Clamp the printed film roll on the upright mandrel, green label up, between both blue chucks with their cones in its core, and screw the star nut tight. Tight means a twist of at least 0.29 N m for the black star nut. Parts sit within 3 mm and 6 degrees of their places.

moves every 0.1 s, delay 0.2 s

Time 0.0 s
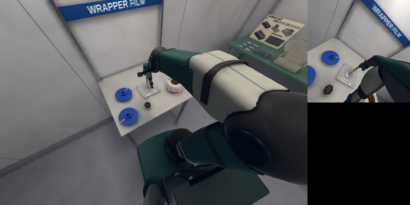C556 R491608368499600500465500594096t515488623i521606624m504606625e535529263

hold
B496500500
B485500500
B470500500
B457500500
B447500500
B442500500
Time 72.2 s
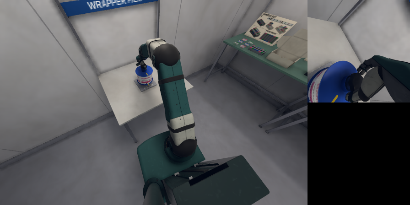C556 R475641445521596517439500579065t515506624i521586625m504586625e510554338

Rt500505500i500495500m500495500
Rt500504500i500495500m500495500
Rt500504500i500495500m500495500
Rt500499500i500495500m500498500
Rt500507500m500498500
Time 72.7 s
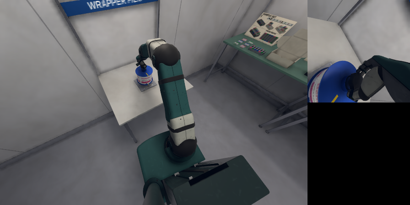C556 R475641445521596517439500579051t515512624i521577625m504578626e510554338

Rt501524496i500487498m501493498
Rt503539489i500477494m501487496
Rt504543486i499474492m501485495
Rt504543486i499471491m500483495
hold
R501500502498505503500
R503499503496510506500
R504499503494516510500
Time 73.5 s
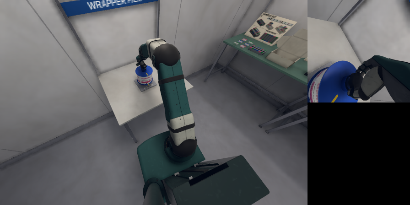C556 R475641445521596516439500580046t515515624i522575625m504577625e510555339

R506499504493520513500
R507499504494523515500t509544485i497474492
R508499504495524516500
R510499504495524516500t517544485
R511499503496524516500
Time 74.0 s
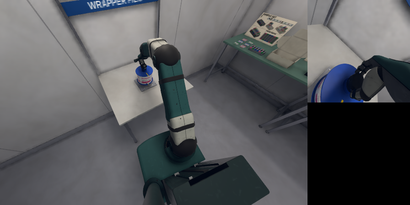C556 R475641445505600503464499593045t506515624i523573625m504577625e511555340

R513500503498525517500t523544485m499481495
R515501503499524518500t525543485m499480495
R515501502500520515500t529543485
R517501502500516512500t511540486m499481495
R518501500499510507500t496528489
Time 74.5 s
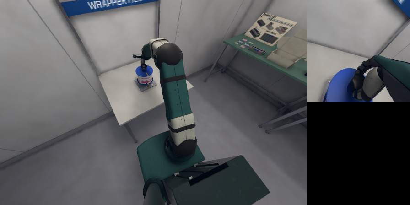C556 R474640445474596503505499600038t516522623i522569625m506579625e513553338

Rt491508498
Rt495495505m499488497
Rt496494505i499485494
R514502494t496493505
R510502495t495485508i499494498m499495498
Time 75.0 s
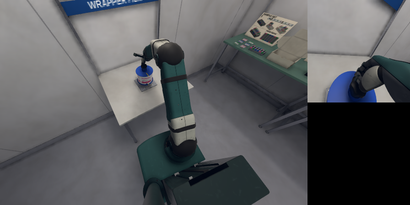C556 R475640446466594506515499599000t522556611i521563624m506572624e514553337

R506501497t494469512i499511502m499506500
R503499498499501500500t493456513i500522502m499514501
R501499499499500500500t493453511i500524501m499516501
R498501500t492455505i499516500m500511500
R499501500t490459499i499506500m500504500
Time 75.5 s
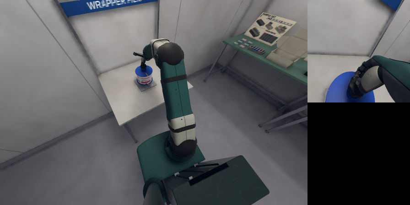C556 R474638447466594507516499599016t522544618i522573625m504577625e512553338

R502496500499498498500t495482499i499500500
R504491498499496496500t500501500i500499500
R504494498500494494500t502511502
R504497499500493493500t502510501
R504498499500491492500
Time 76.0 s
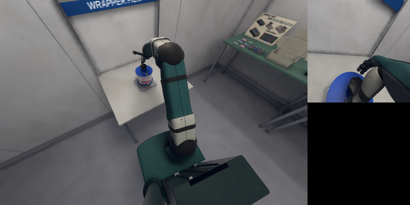C556 R474636447469595504513500599076t513496623i521587626m504588626e512553338

R502499499500490491500
R501500499500489491500
R500500499500489491500
R499499500501489492500
R498500500501490493500
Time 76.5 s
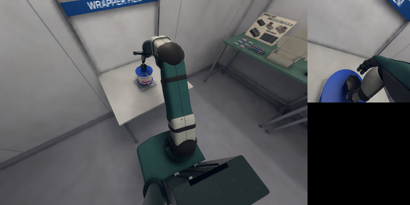C556 R476636446483599499495500600067t515506624i521587626m504588626e513553338

R498500500501491494500
R499500500501493495500
hold
hold
R499506500t500505500i500496500m500495500
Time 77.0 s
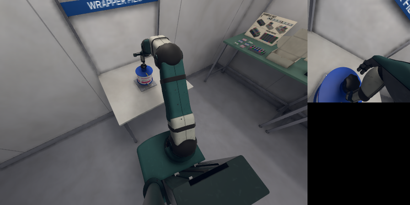C556 R476636446496600499478500597067t515506624i521587626m504588626e512554338

R500513500499501501500
R500514500t500505500i500496500m500495500
R500511500500501501500t500505500i500495500m500495500
R500505500i500495500m500495500
Rt500499500i500495500m500494500
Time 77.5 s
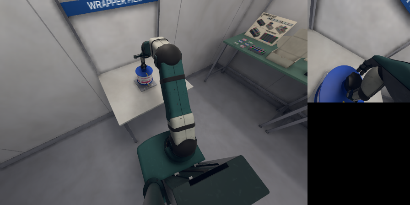C556 R476640445496600499478500598057t515511624i521583626m504583626e511556340

Ri500495500m500494500
Ri500495500m500494500
Rt500501500i500499500m500499499
Rt501518498i500491498m500495498
Rt502534493i499481495m500490496
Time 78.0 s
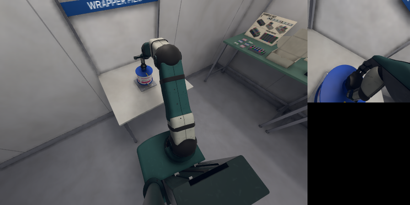C556 R476641446495600499479500598052t515510624i521577626m504576626e511556340

Rt503544487i499473492m500485495
hold
R501500500t504543486i499472492m501483495
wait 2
R501501500499505504500
R502501500499510507500
R503501500499511508500
R503501500499511508500
